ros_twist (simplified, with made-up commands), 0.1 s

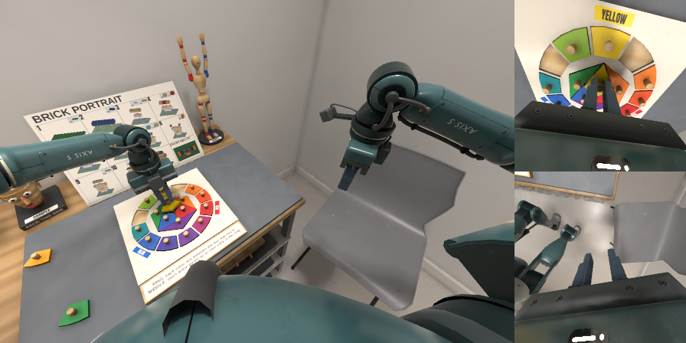R 352 -291 205, 0 0 -100, 71 -70 0, 28. L 517 161 60, -13 -7 -99, 37 -93 2, 11. Base. Camera 108 -20 532, 69 -17 -71, -24 -97 0

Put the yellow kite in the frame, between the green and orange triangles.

right_twist: {linear: {x: 0.000, y: 0.000, z: 0.000}, angular: {x: 0.00, y: 0.00, z: 0.00}}
right_gripper: {position: 0.028}
left_twist: {linear: {x: -0.010, y: 0.005, z: -0.025}, angular: {x: 0.11, y: -0.30, z: 0.00}}
left_gripper: {position: 0.000}
cmd_vel: {linear: {x: 0.000, y: 0.000}, angular: {z: 0.00}}
